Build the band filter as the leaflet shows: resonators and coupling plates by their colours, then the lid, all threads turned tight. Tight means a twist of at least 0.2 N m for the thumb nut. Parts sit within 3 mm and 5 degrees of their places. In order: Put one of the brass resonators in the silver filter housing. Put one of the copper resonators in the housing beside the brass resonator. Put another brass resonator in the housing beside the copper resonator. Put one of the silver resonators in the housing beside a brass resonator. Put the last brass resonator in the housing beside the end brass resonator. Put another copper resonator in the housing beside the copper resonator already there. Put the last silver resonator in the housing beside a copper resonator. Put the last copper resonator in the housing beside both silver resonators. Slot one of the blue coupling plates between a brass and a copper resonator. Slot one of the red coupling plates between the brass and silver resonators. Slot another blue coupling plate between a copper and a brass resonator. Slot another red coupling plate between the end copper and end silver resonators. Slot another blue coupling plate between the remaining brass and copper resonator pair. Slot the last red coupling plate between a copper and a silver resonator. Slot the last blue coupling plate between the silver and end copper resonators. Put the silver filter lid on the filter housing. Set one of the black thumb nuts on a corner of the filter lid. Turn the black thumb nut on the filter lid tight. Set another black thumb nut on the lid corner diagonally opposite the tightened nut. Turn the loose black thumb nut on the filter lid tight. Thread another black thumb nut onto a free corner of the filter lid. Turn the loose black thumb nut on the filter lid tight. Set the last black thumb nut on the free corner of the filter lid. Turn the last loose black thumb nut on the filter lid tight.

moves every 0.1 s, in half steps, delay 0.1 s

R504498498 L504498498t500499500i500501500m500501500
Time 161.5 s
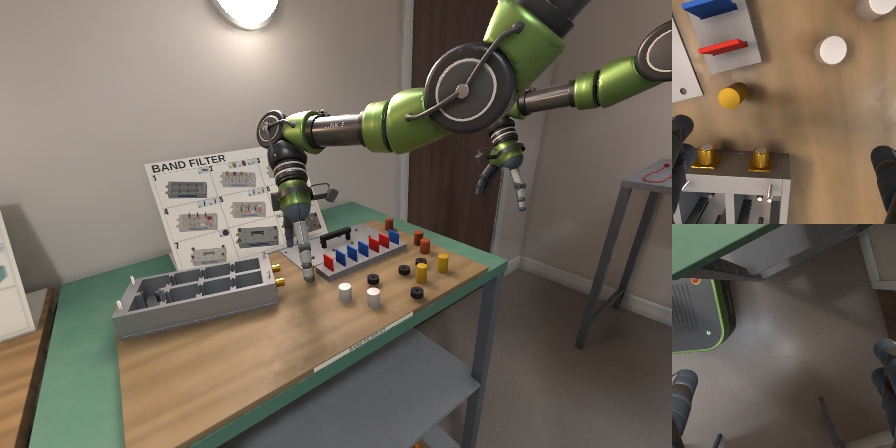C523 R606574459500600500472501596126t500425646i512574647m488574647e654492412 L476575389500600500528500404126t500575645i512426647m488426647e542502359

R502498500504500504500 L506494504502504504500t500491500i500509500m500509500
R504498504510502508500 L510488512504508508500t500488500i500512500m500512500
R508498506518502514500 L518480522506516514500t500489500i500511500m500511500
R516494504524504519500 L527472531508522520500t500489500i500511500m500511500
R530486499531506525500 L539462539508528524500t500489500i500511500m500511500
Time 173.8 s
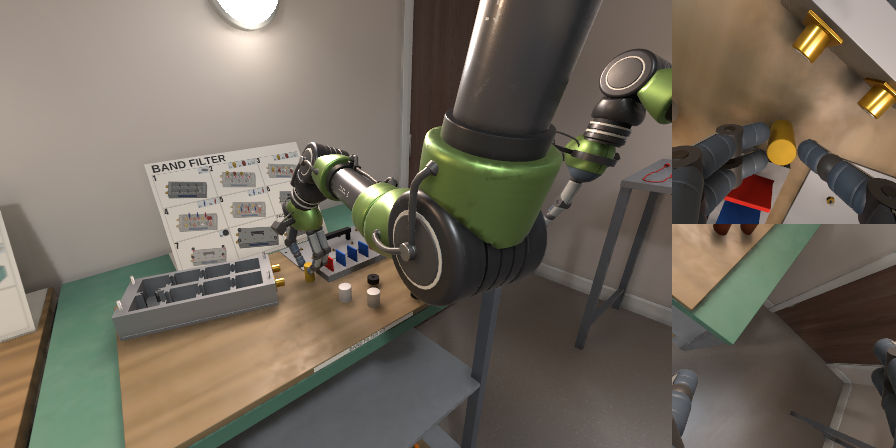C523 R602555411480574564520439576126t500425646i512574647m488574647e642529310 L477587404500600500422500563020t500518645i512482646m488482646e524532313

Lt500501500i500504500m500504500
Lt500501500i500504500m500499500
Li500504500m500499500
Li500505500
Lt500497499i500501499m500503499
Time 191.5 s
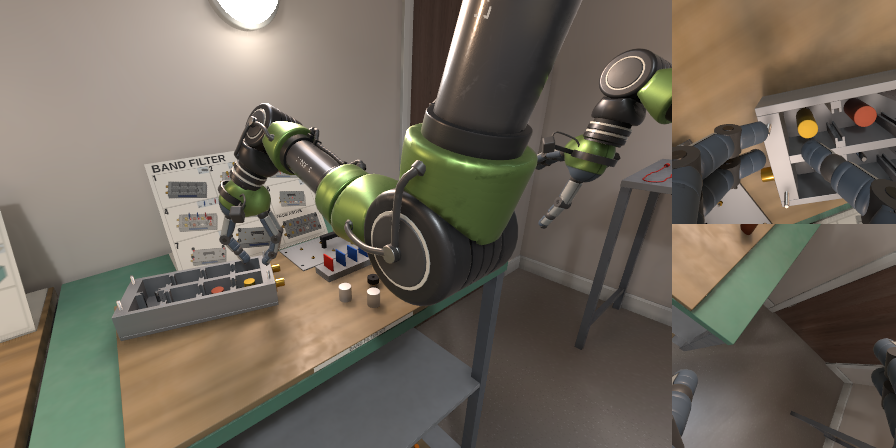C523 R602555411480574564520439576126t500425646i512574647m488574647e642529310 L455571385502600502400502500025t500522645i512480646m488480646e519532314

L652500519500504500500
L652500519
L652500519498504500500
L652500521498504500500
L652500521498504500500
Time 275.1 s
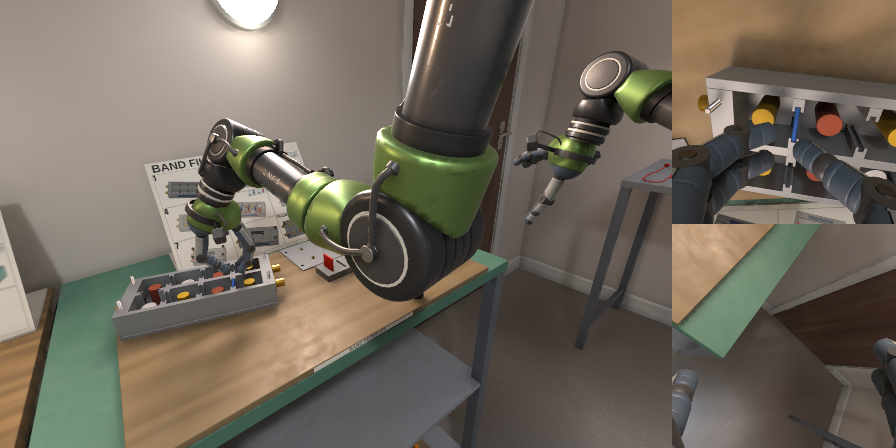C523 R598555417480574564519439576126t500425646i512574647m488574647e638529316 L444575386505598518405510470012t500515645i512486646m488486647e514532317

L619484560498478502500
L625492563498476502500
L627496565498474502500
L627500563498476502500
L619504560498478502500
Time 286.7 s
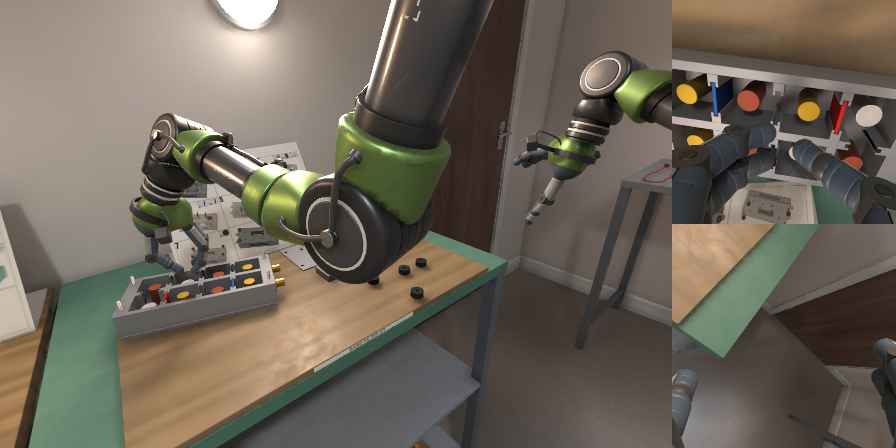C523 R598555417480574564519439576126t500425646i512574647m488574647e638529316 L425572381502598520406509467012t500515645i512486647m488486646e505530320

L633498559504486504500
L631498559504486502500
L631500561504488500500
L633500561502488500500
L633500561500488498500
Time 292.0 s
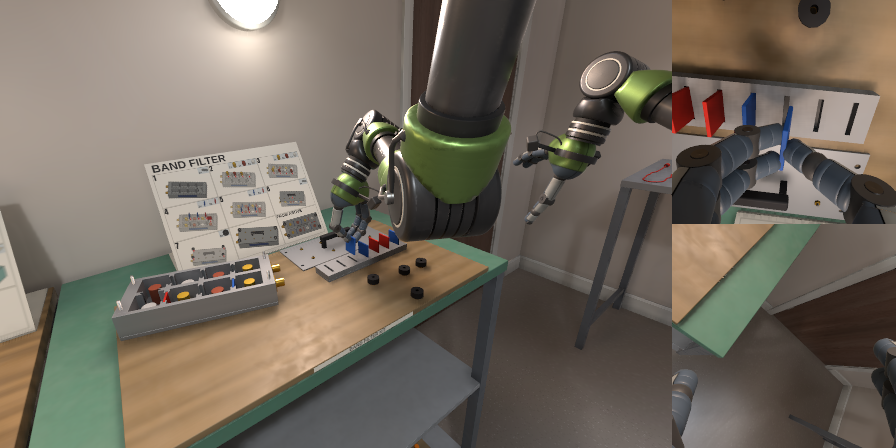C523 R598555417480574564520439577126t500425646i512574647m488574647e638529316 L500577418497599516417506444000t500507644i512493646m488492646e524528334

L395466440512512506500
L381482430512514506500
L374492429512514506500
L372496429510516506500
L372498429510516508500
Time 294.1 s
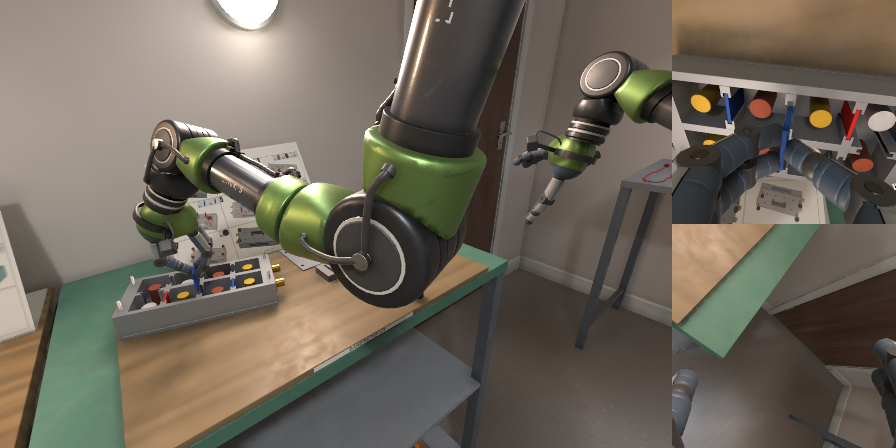C523 R598555417480574564519439576126t500425646i512574647m488574647e638529316 L427572378502596529405511472000t500507644i512493646m488492646e510532315

L504498500
hold
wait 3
L502500500500498500500
L500502502500496498500
L500504502
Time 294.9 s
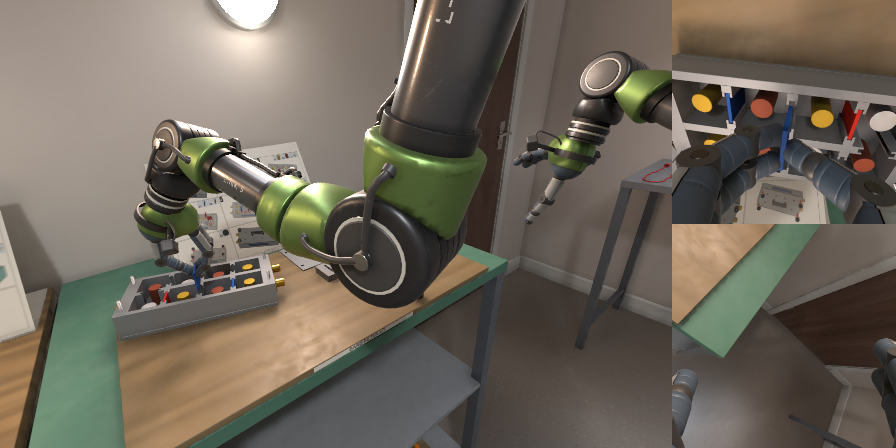C523 R598555417480574564519439576126t500425646i512574647m488574647e638529316 L427573378502596529405511471000t500507644i512493646m488492646e510532315

L502506498500496498500
L502506496
L502506494
L502506494
L502508494
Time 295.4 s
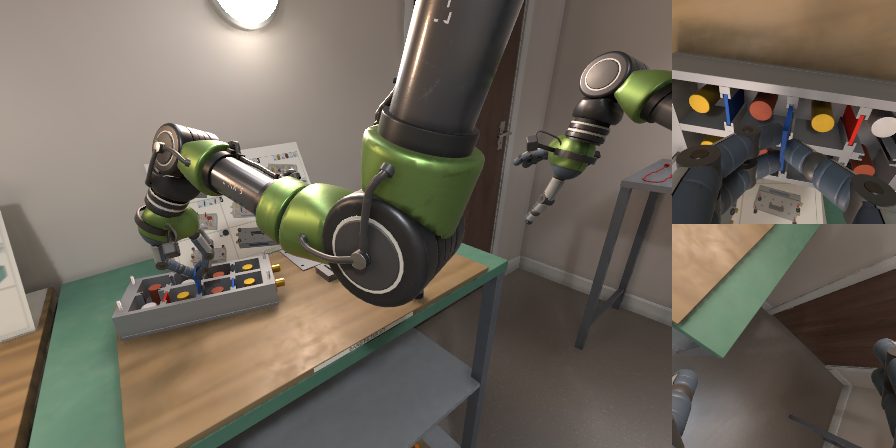C523 R598555417480574564519439576126t500425646i512574647m488574647e638529316 L427574378502596529405512470000t500507644i512493646m488492646e510532315

L502508498496500500500
L502510502492500498500
L500510506486500496500
L500512508482500494500
L498510508482500494500
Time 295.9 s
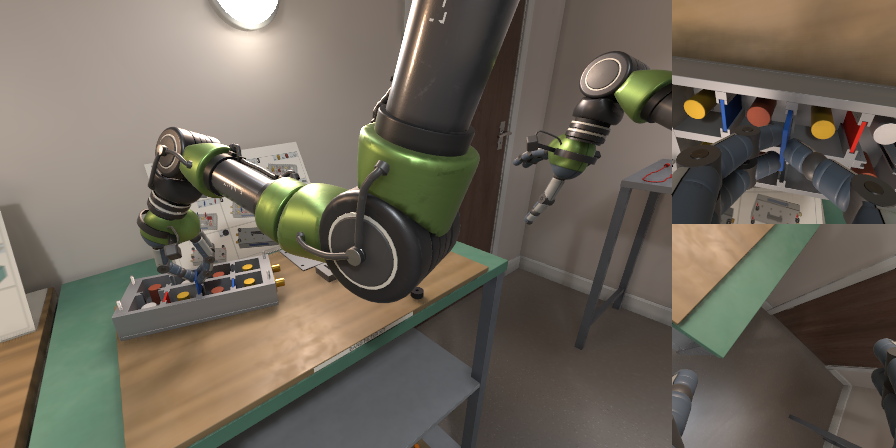C523 R598555417480574564520439576126t500425646i512574647m488574647e638529316 L427576379503597525406511469000t500507644i512493646m488492646e509531316

L500510506486500494500
L500510504490500496500
L502510500
L502510500
L502510498
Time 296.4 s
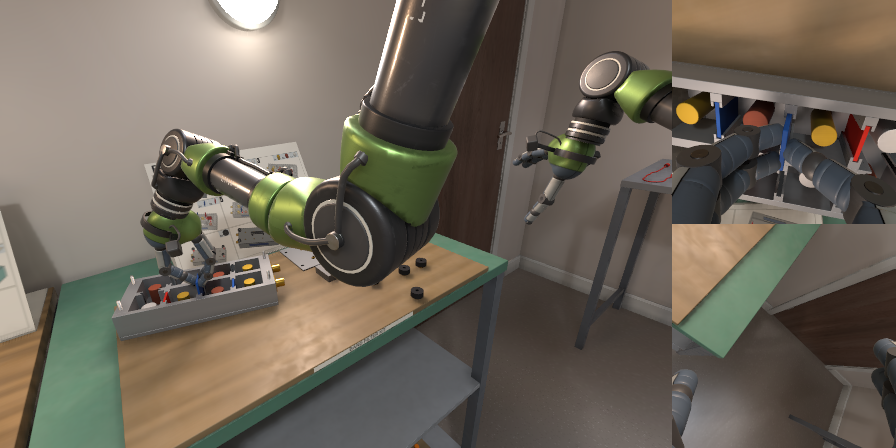C523 R598555417480574564519439576126t500425646i512574647m488574647e638529316 L426579380507598517406512468000t500507644i512493646m488492646e505530320

L502512498
L502512498
L502510498
hold
hold
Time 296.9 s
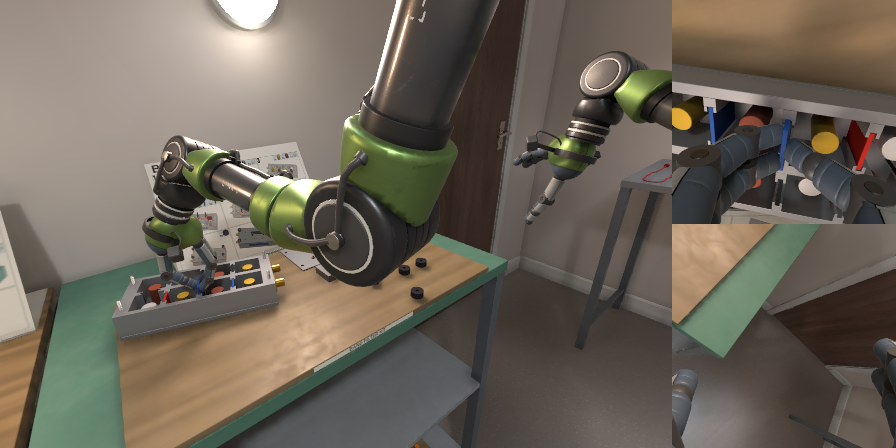C523 R598555417480574564519439576126t500425646i512574647m488574647e638529316 L426581380507598516406512468000t500508644i512493646m488492646e505530320

L502500500
hold
hold
Lt500484492i500514493m500514493
L502498498t500493497i500507497m500506497
Lt500501500i500499500m500499500
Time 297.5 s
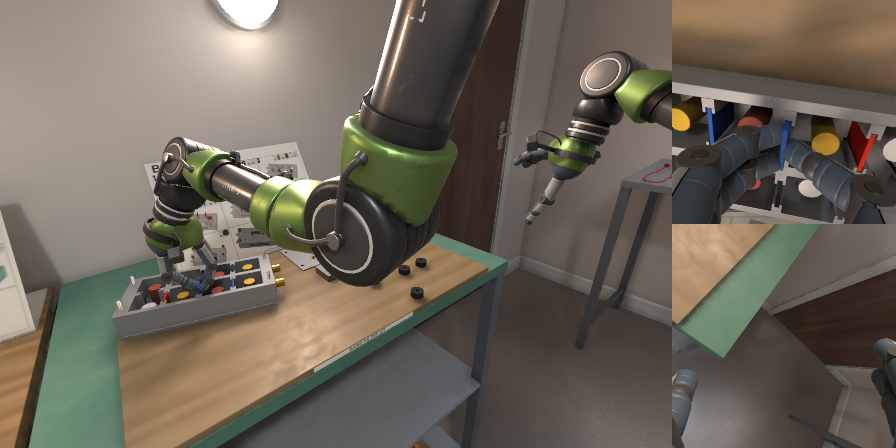C523 R598555417480574564519439576126t500425646i512574647m488574647e638529316 L426582380507598517406512468000t500508644i512493646m488492646e505530320

Lt500502500i500498500m500498500
Lt500503500i500497500m500497500
Lt500503500i500496500m500496500
Li500497500m500497500
Lt500503500i500497500
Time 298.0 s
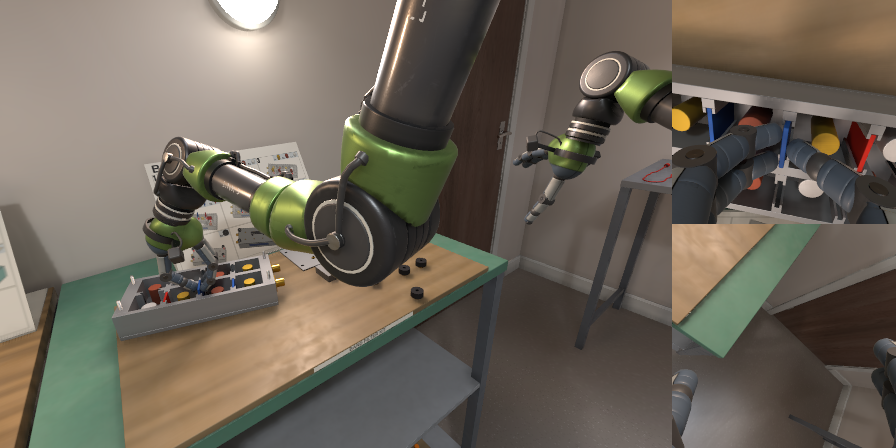C523 R598555417480574564519439576126t500425646i512574647m488574647e638529316 L426582380507598517406512468005t500511645i512489646m488489646e505530320

Li500498500
L502484500t500502500i500498500
L504464500m500499500
L520448510502498504500t500501501m500499501
L546444521506496508500
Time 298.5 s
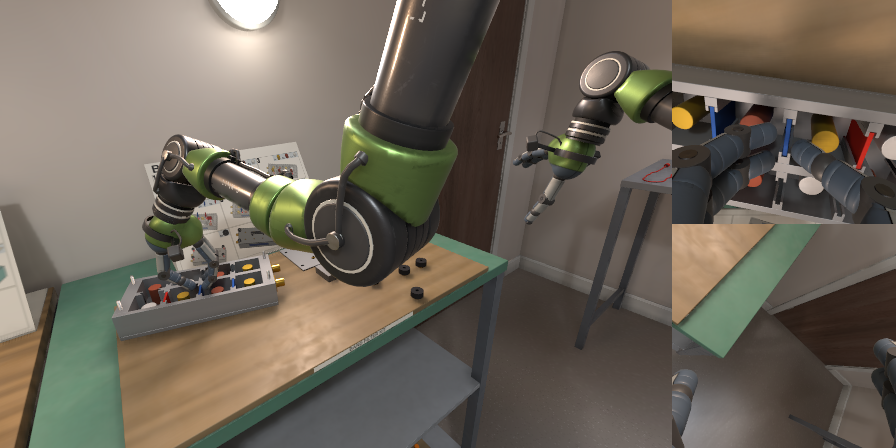C523 R598555417480574564519439576126t500425646i512574647m488574647e638529316 L426581380507598516406512468011t500514645i512486646m488487646e505530320

L579454536508494510500
L605468550510492510500
L621482559512490510500
L629492565512490508500
L631496565510490506500
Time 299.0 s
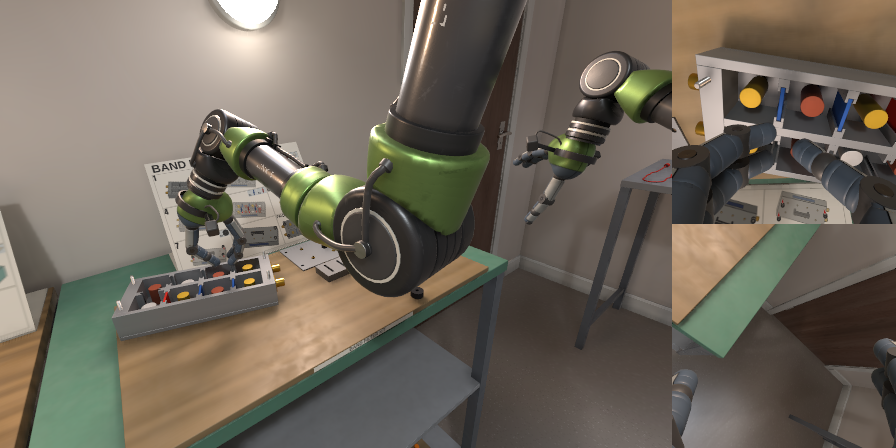C523 R598555417480574564520439576126t500425646i512574647m488574647e638529316 L438572386500598521407508465012t500515646i512486646m488486647e513532317

L631498567510490504500
L631500565508488500500
L631500567508488498500
L631500567504488496500
L631500567502488496500
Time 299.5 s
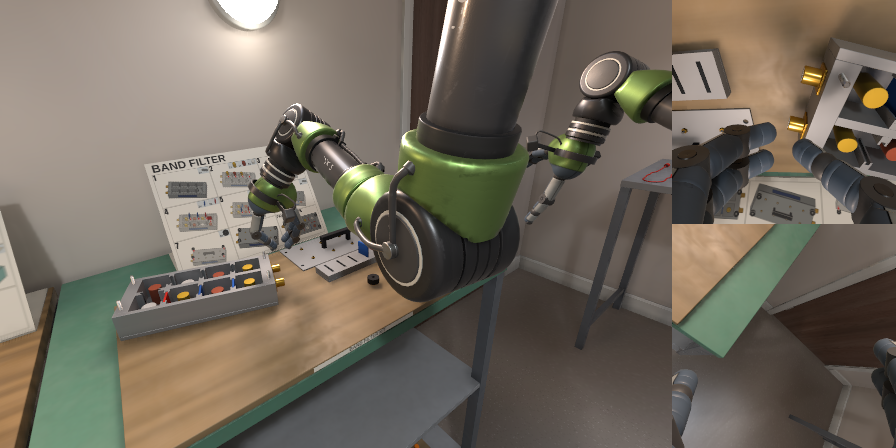C523 R598555417480574564520439576126t500425646i512574647m488574647e638529316 L464571400495596527409507458012t500515646i512486646m488486647e520533316

L631498567498488494500
L631498567496490494500
L629498567492490494500
L629498567490490494500
L621502563488490494500
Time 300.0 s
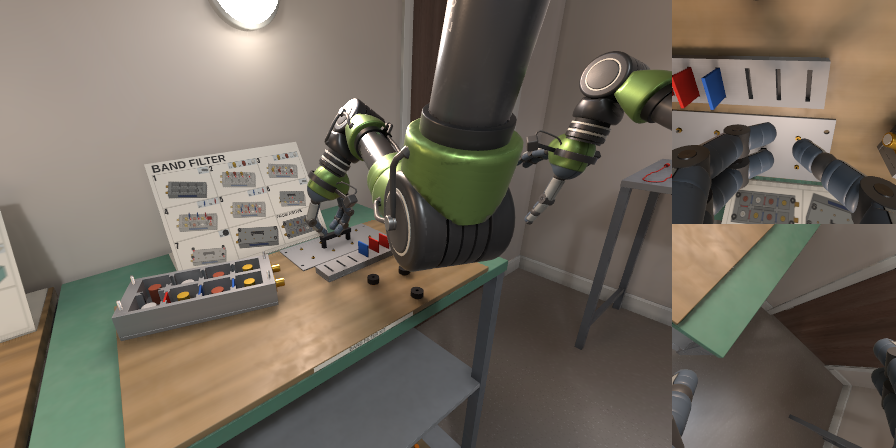C523 R598555417480574564520439576126t500425646i512574647m488574647e638529316 L492572415495596526414509450012t500515646i512486646m488486647e523531325

L613506558486492494500
L593514548486492496500
L573522536488494498500
L546520523492496498500
L524514509
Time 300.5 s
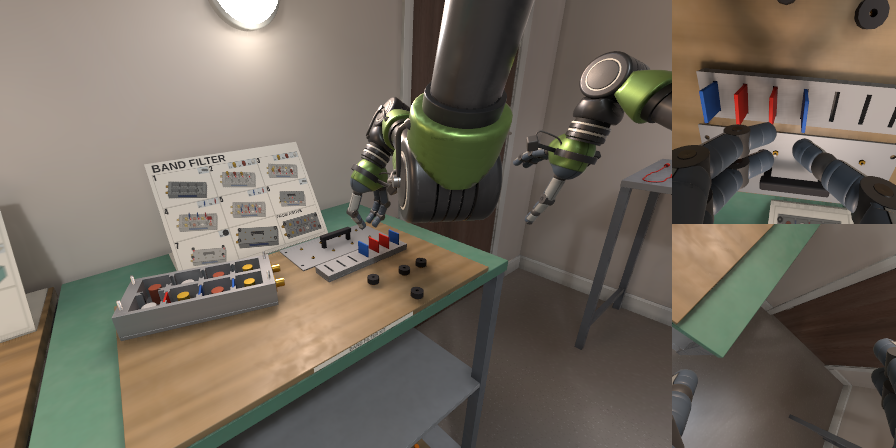C523 R598555417480574564520439577126t500425646i512574647m488574647e638529316 L512573426496598518417507445012t500515646i512486646m488486647e528525341

hold
hold
hold
hold
hold
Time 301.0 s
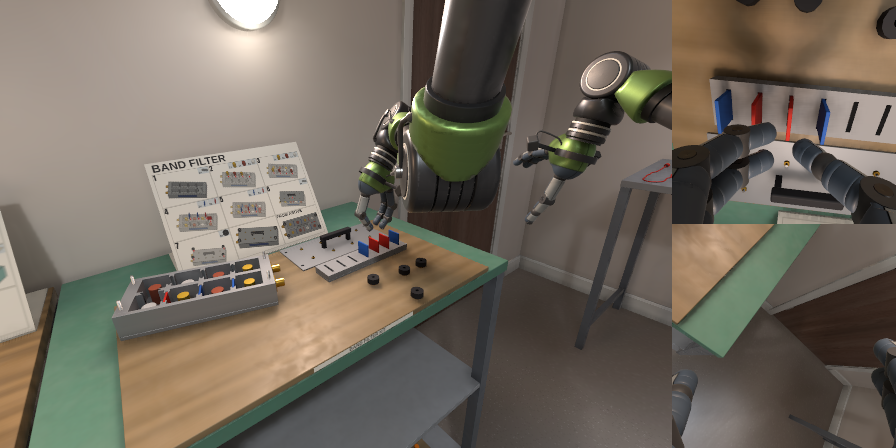C523 R598555417480574564520439576126t500425646i512574647m488574647e638529316 L516576428497599515418506444012t500515646i512486646m488486647e529524343

hold
L498498498
L496498498
hold
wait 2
L500518498
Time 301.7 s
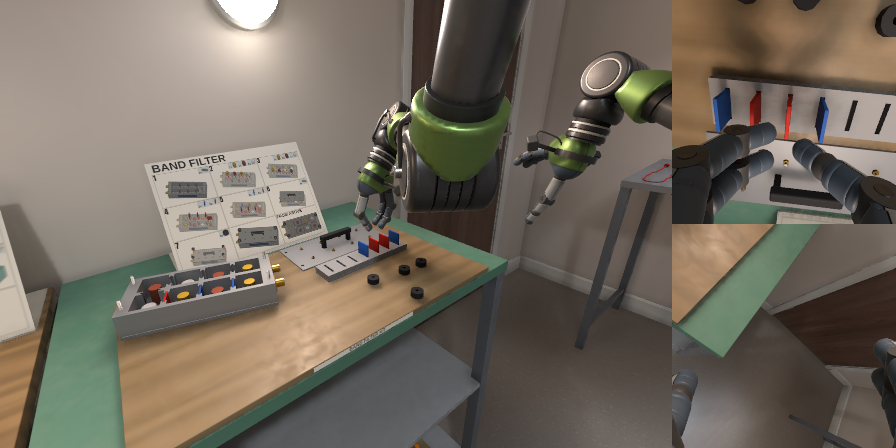C523 R598555417480574564520439577126t500425646i512574647m488574647e638529316 L516576428497599515418506444012t500515646i512486646m488486647e529524343

L500536498
L500548498
L500544498
L500538498
L500530498
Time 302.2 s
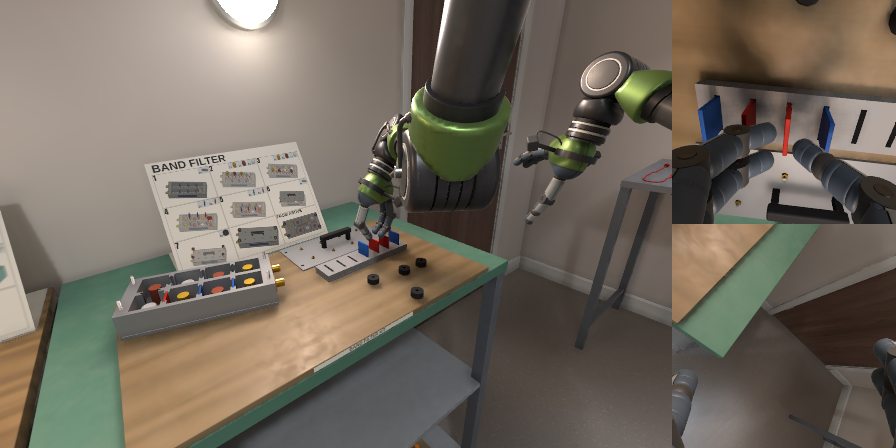C523 R598555417480574564520439577126t500425646i512574647m488574647e638529316 L516583428497599515418506444012t500515646i512486646m488486647e529524344

hold
L500508498
hold
hold
hold
Lt500494500i500504500m500506500
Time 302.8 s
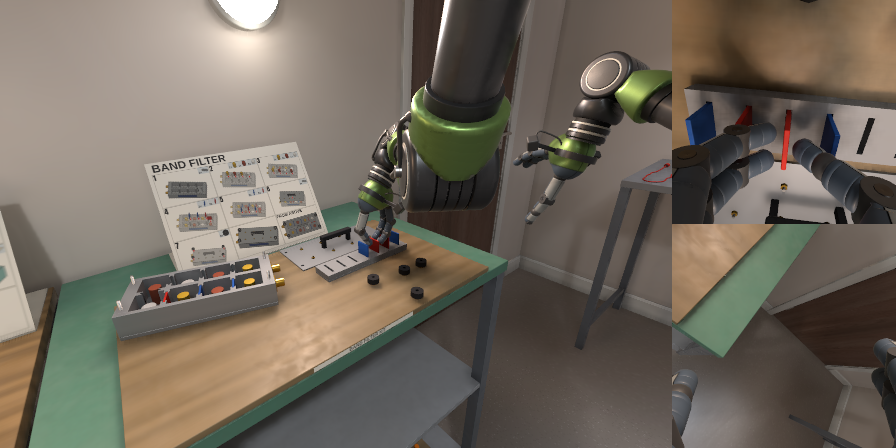C523 R598555417480574564520439577126t500425646i512574647m488574647e638529316 L516586428497599515418506444012t500515646i512486646m488486647e529524344

hold
Lt500494499i500504500m500506499
Lt500494499i500505500m500506499
L500492498t500499500m500503500
L500474498i500502500m500501500
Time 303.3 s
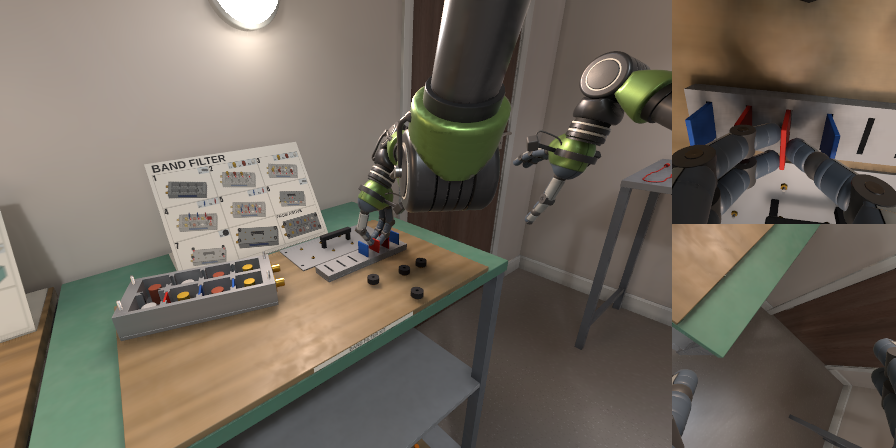C523 R598555417480574564520439577126t500425646i512574647m488574647e638529316 L516586428497599515418506444002t500509646i512490647m488491647e529524344

L498450496502498500500t500493497i500504498m500505498
L494426494504496500500t500485492i500510495m500511494
L480416488510490500500t500478487i500515492m500516491
L454420477520482502500t500480489m500516492
L425436464528474503500i500515493
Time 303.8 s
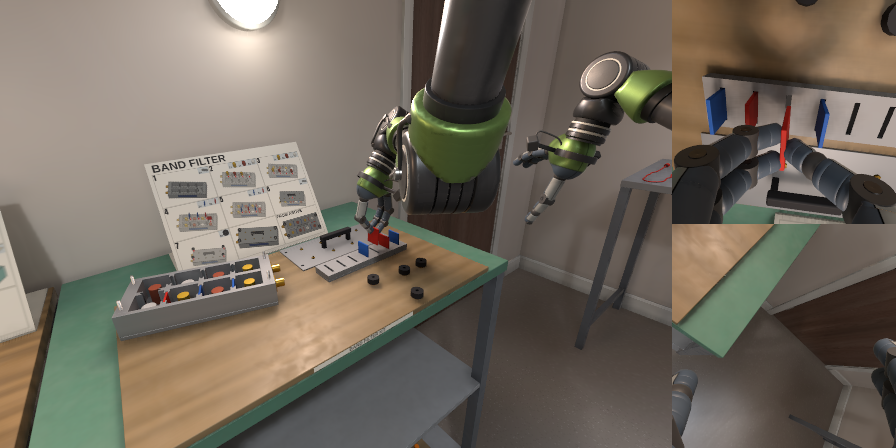C523 R598555417480574564520439577126t500425646i512574647m488574647e638529316 L515576428496598517419507442000t500507645i512491646m488492646e528525342

L401458452534468505500
L387476444534466507500
L379490443532462507500
L375496443528460507500
L373500443524458507500
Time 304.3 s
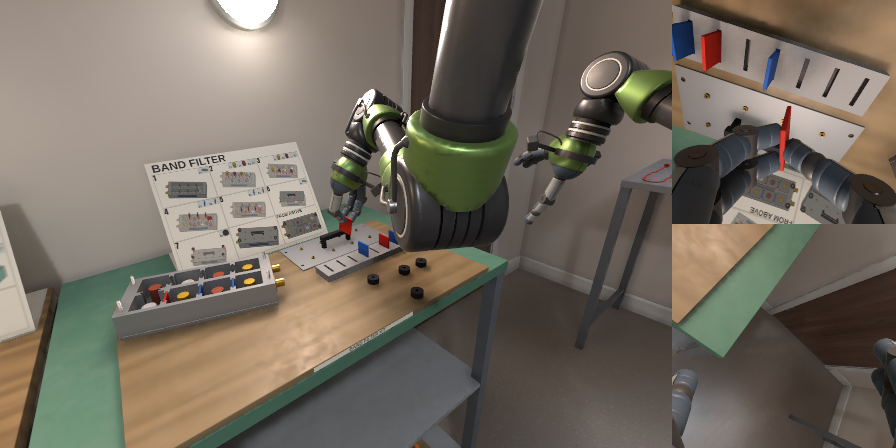C523 R598555417480574564520439577126t500425646i512574647m488574647e638529316 L496568420488593536431518429000t500507644i512492646m488492646e524530328

L373500443522458508500
L371500443518456508500
L371500441514456508500
L371500443510454506500
L371500443506454504500
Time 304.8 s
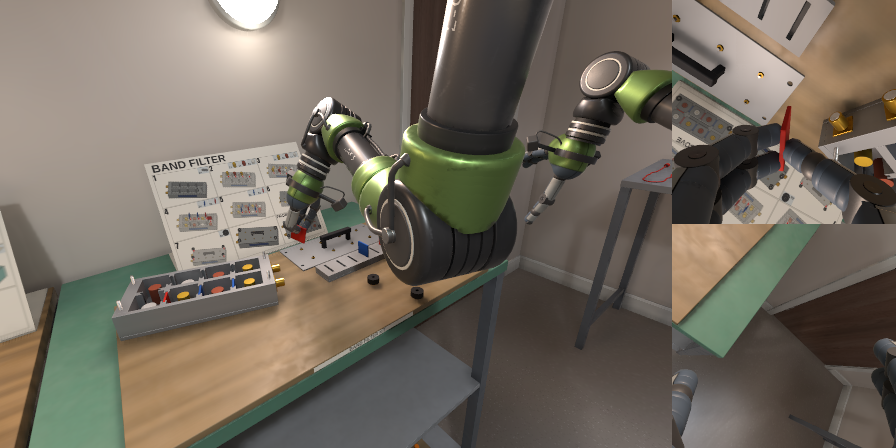C523 R598555417480574564520439577126t500425646i512574647m488574647e638529316 L470568409472586543453527416000t500507644i512492646m488492646e521532320

L371500445504454500500
L369498445500456498500
L369500445496456496500
L369498445492456492500
L369498445490456490500
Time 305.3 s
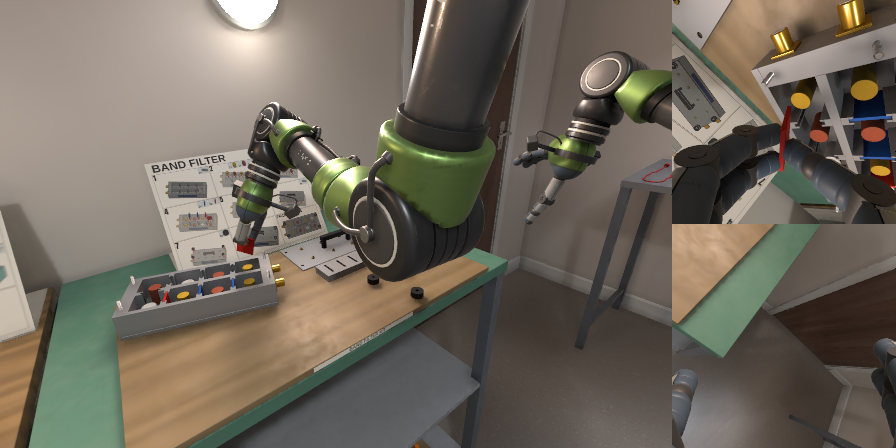C523 R598555417480574564520439577126t500425646i512574647m488574647e638529316 L444568398460585534481529406000t500507644i512492646m488492646e514531323

L369498445488458486500
L369498445486460484500
L373500447484464480500
L385504452482468480500
L403512460484472480500
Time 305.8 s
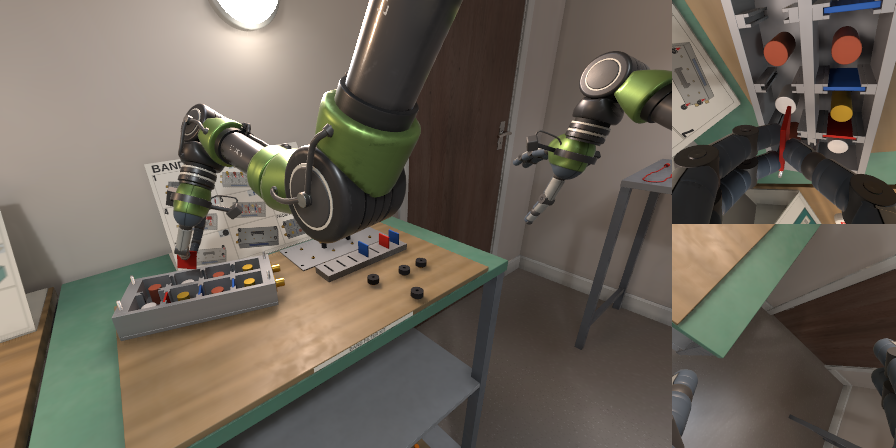C523 R598555417480574564520439577126t500425646i512574647m488574647e638529316 L418568387462591516511521403000t500507644i512492646m488492646e497523333

L427520470486478484500
L452524477490484488500
L474518487
hold
hold
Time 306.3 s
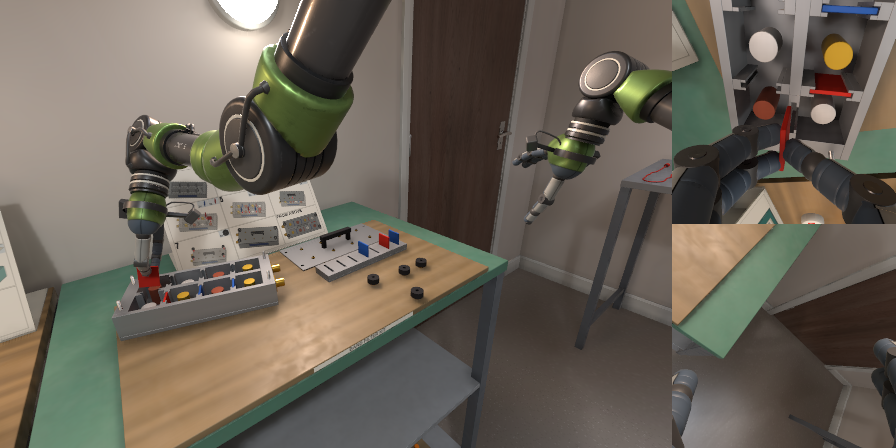C523 R598555417480574564519439576126t500425646i512574647m488574647e638529316 L403573381471596502527510404000t500507644i512492646m488492646e481512340

hold
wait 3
L504496498
L506496500
Lt500482491m500517492
hold
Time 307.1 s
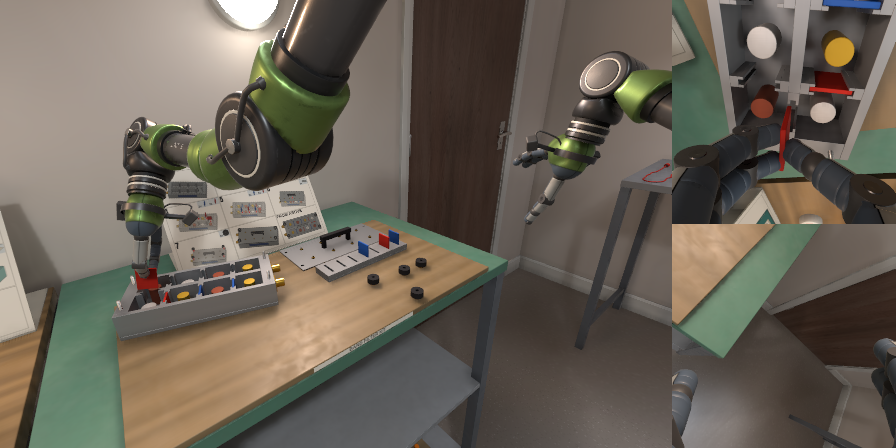C523 R598555417480574564519439576126t500425646i512574647m488574647e638529316 L403573380471596502527510404000t500507644i512492646m488492646e480512341

hold
hold
L502498496
L500498494502502498500
L500498492504504496500
L500498492
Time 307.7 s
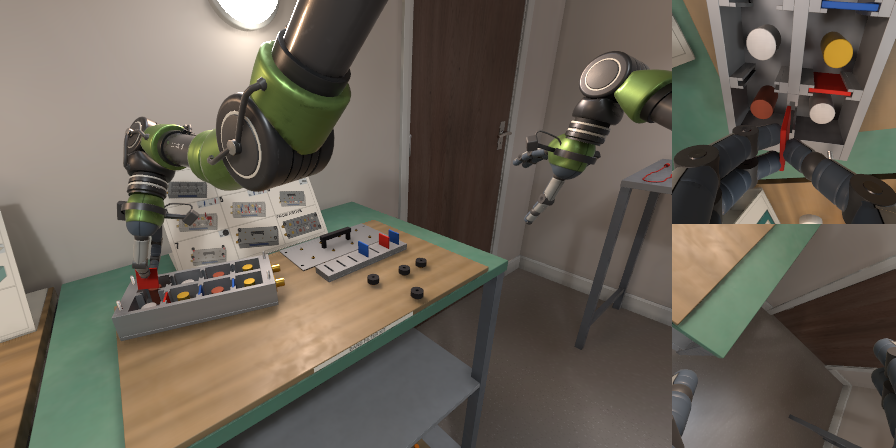C523 R598555417480574564519439576126t500425646i512574647m488574647e638529316 L403573380471596502527510404000t500507645i512492646m488492646e481512341

L502500496
L504502498
L506504500
L506506500
L508506500
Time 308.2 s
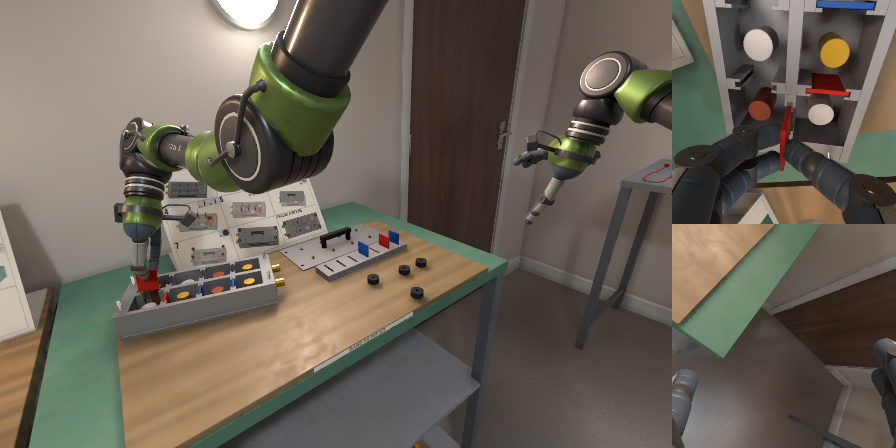C523 R598555417480574564519439576126t500425646i512574647m488574647e638529316 L403573380473596504526511404000t500507645i512492646m488492646e480512340

L506508500
L504508500500500498500
L500508498502500494500
L496508496504500488500
L494510496506500484500
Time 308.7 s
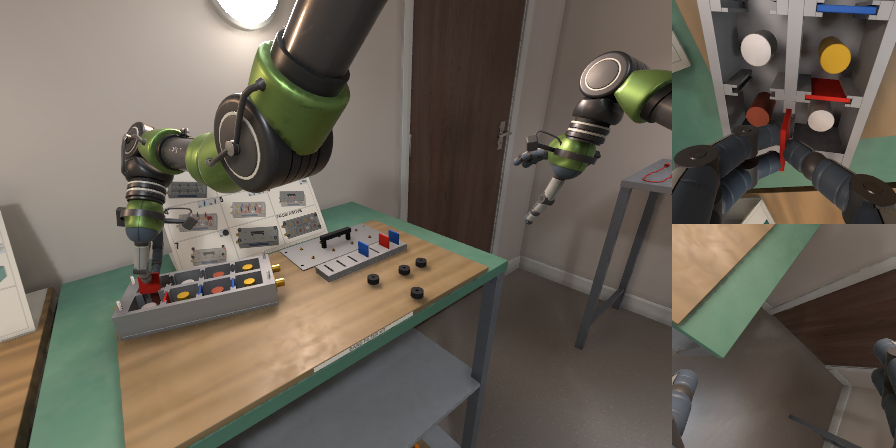C523 R598555417480574564519439576126t500425646i512574647m488574647e638529316 L403575380473596504526511404000t500507645i512492646m488492646e480512340

L492510496506500482500
L494510496506500484500
L498510496504500488500
L500510498
L502512498t500482491i500516492
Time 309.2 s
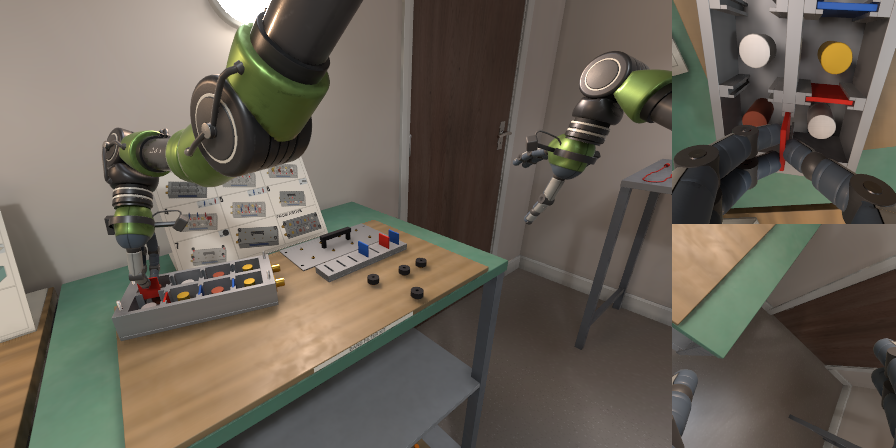C523 R598555417480574564519439576126t500425646i512574647m488574647e638529316 L402578379485599507527511404000t500507645i512492646m488492646e475507341

L502512498
L502512498
L502510498
hold
hold
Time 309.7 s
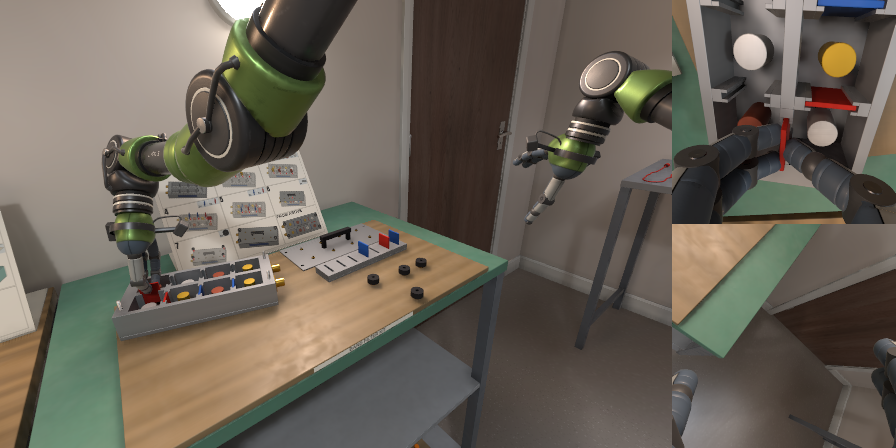C523 R598555417480574564519439576126t500425646i512574647m488574647e638529316 L402581379485599507527511404000t500507645i512492646m488492646e473506341

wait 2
Lt500488494i500510495m500511495
Lt500497499i500503499m500503499
Lt500501500i500499500m500499500
Lt500502500i500498500m500498500
Lt500503500i500497500m500497500
Lt500504500i500496500m500496500
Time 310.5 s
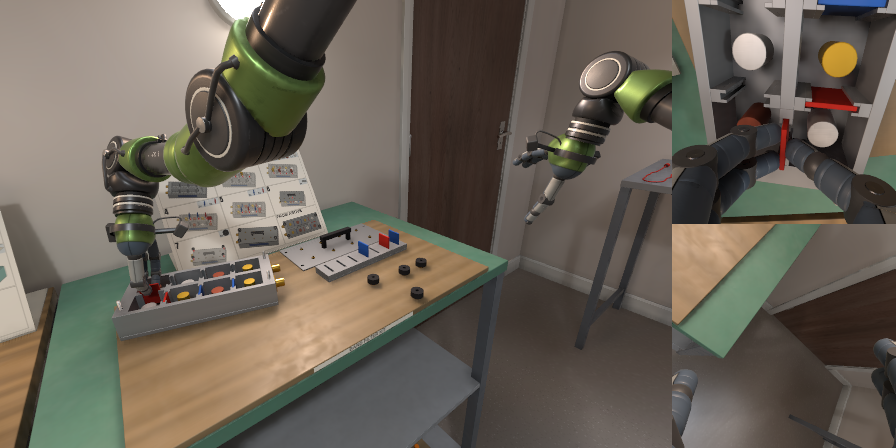C523 R598555417480574564519439576126t500425646i512574647m488574647e638529316 L402581379485599507527511404002t500509645i512490646m488490647e473506341

hold
Lt500503500i500498500
Lt500502500m500498500
Lt500502500
L504492498i500499500
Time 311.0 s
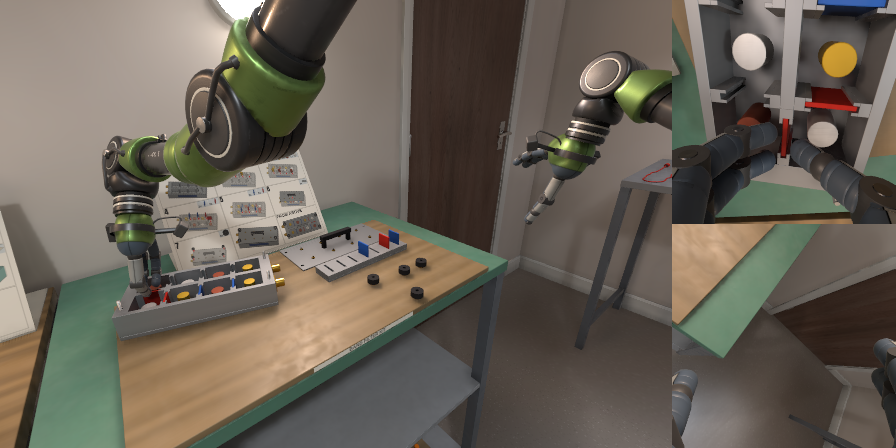C523 R598555417480574564519439576126t500425646i512574647m488574647e638529316 L402581379485599507527511404010t500514645i512486646m488487647e473506341

L504474500500502500500
L510456502502504502500
L528446509504510508500
L554448519508518516500
L585460528512524522500
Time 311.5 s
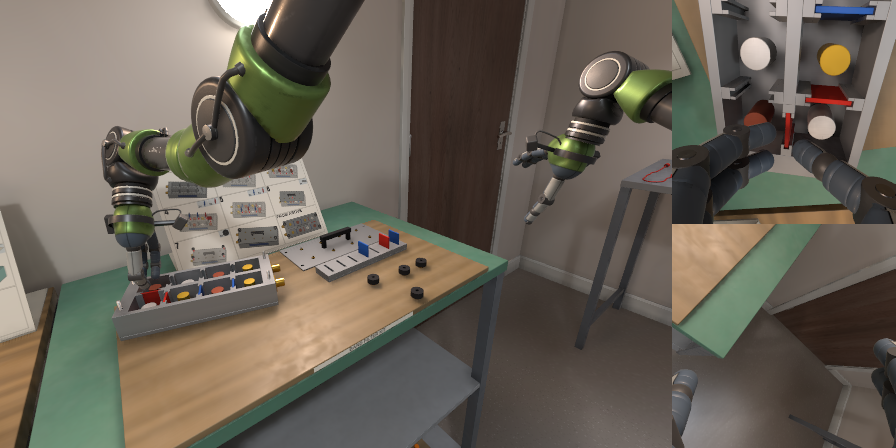C523 R598555417480574564519439576126t500425646i512574647m488574647e638529316 L403576380484598508525512404012t500515645i512486646m488486647e476509340

L607472536515530526500
L621484539517534528500
L627492543517536528500
L629496545515540526500
L631498547512542524500
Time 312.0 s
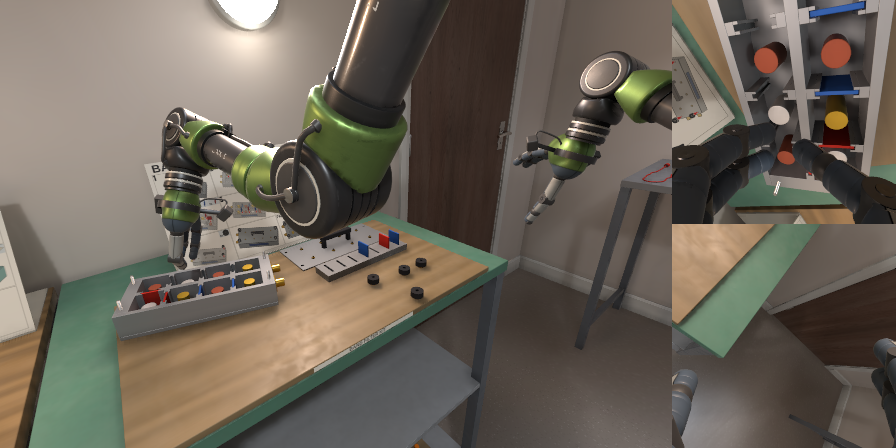C523 R598555417480574564520439576126t500425646i512574647m488574647e638529316 L422571388471593522503523403012t500515645i512485646m488486647e498524331

L633498547510544520500
L635498547508544518500
L635498549504546514500
L633500549500546510500
L633498549498546508500
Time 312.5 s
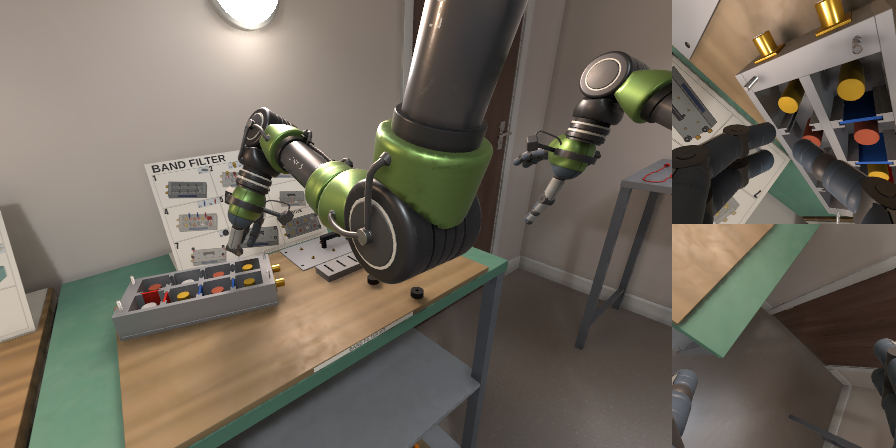C523 R598555417480574564520439576126t500425646i512574647m488574647e638529316 L445571397467587536474528408012t500515645i512485646m488486647e515531321

L633500549494546504500
L631498549492546502500
L631498551486546500500
L631496551482544498500
L631498553478542496500
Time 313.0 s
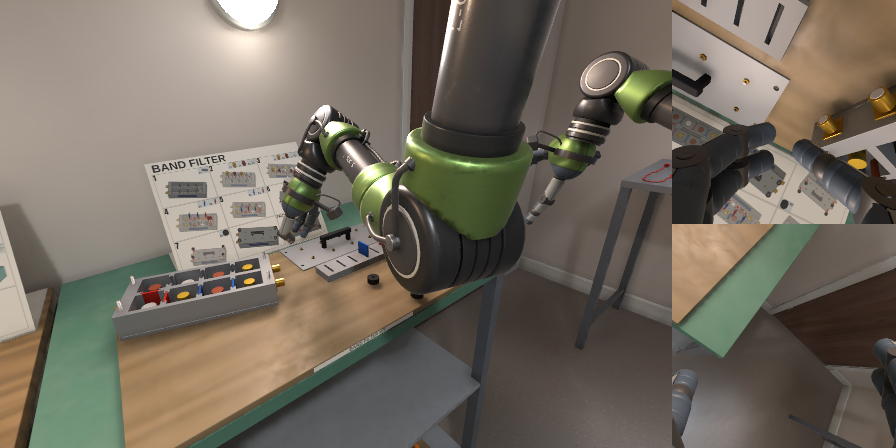C523 R598555417480574564520439576126t500425646i512574647m488574647e638529316 L471571408475587542445523420012t500515645i512485646m488486647e522533318

L629498551476540495500
L623500549474538495500
L611504544472534495500
L595510538472528495500
L571518529476522497500
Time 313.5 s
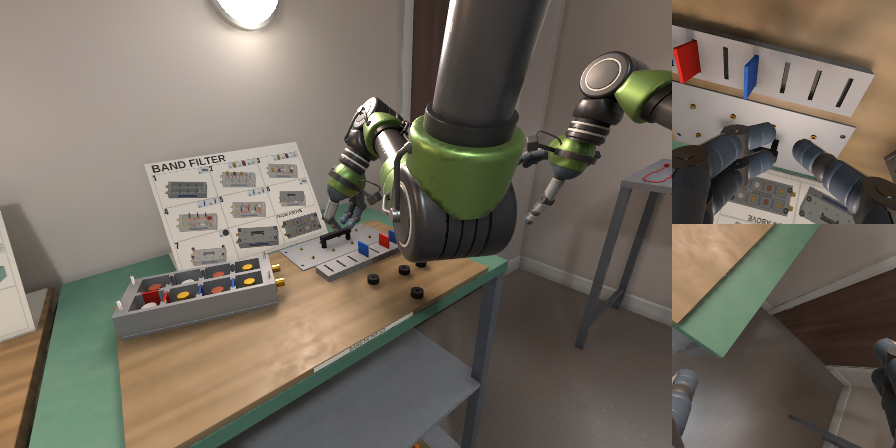C523 R598555417480574564520439576126t500425646i512574647m488574647e638529316 L499571419489594531424512437012t500515645i512485646m488486647e525530328

L550522519482516496500
L528518509490510498500
hold
hold
hold
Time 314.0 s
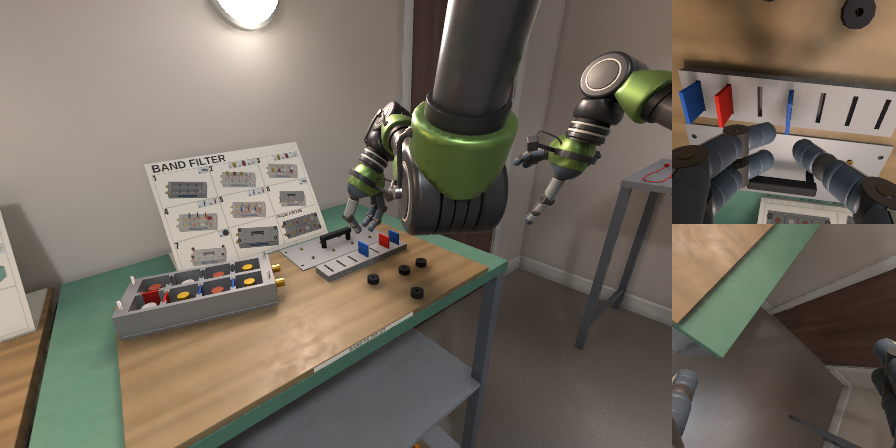C523 R598555417480574564520439577126t500425646i512574647m488574647e638529316 L509575423493598520417506444012t500515645i512485646m488486647e527528335

hold
hold
hold
L498498498
hold
hold
L498500498
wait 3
L500520498
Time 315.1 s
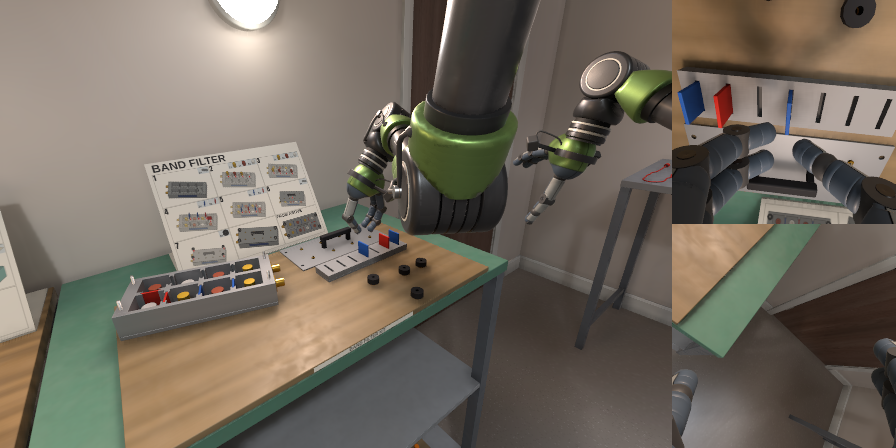C523 R598555417480574564520439577126t500425646i512574647m488574647e638529316 L509575423494598521417506444012t500515645i512485646m488486647e527528335

L500540500500498500500
L500552500
L500548500
L500538498
L502530498
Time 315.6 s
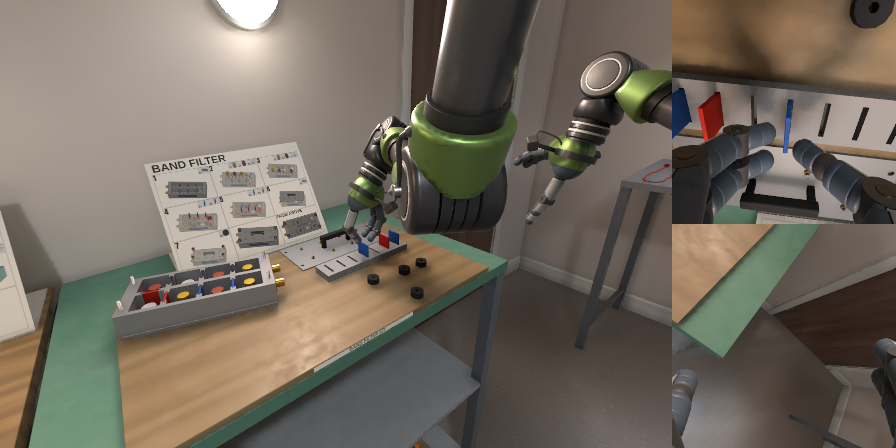C523 R598555417480574564520439577126t500425646i512574647m488574647e638529316 L509582423493598520418506444012t500515645i512485646m488486647e527528336

L502520496
hold
hold
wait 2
Lt500496500i500504500m500505500
hold
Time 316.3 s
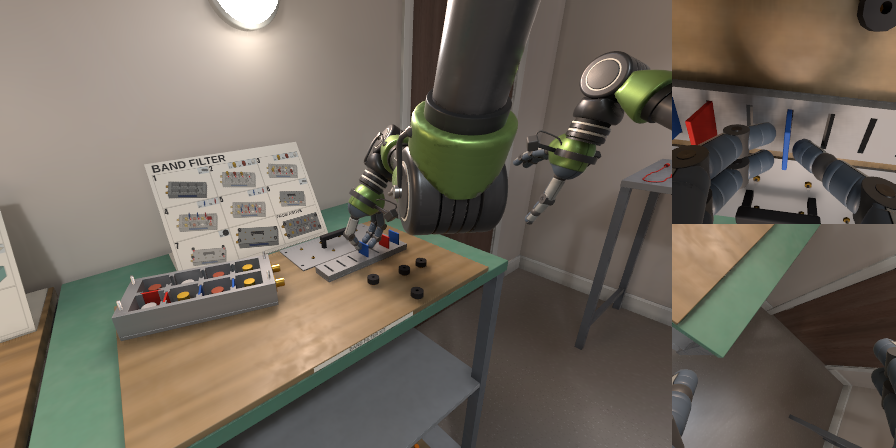C523 R598555417480574564520439577126t500425646i512574647m488574647e638529316 L509586423493598520418506444012t500515645i512485646m488486647e527528335

Lt500496500i500504500m500505500
Lt500496500i500504500m500505500
Lt500496500i500504500m500505500
Lt500496500i500504500m500505500
Lt500501500i500502500m500500499
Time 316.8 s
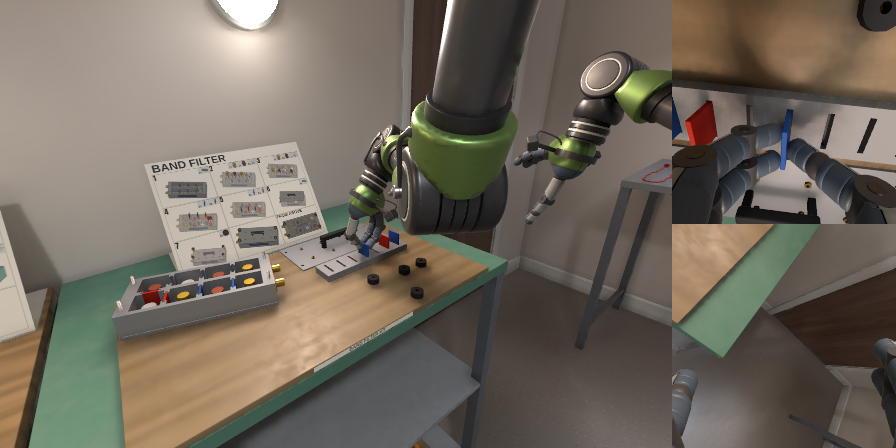C523 R598555417480574564520439577126t500425646i512574647m488574647e638529316 L509586423493598520418506444002t500510645i512491646m488492647e527528335

Lt500493497i500505498m500507497
Lt500485492i500511495m500512494
Lt500479488i500515492m500517492
L500488498t500480489
L500470498
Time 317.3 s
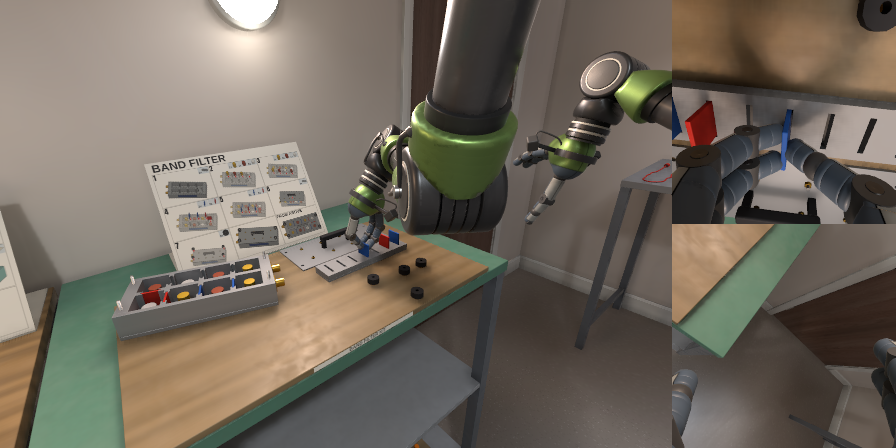C523 R598555417480574564520439577126t500425646i512574647m488574647e638529316 L509586423493598520418506444000t500508644i512492646m488493647e527528335

L498446498
L494424496502502500500
L474416489502506502500
L444420477504508502500
L411436468504512502500
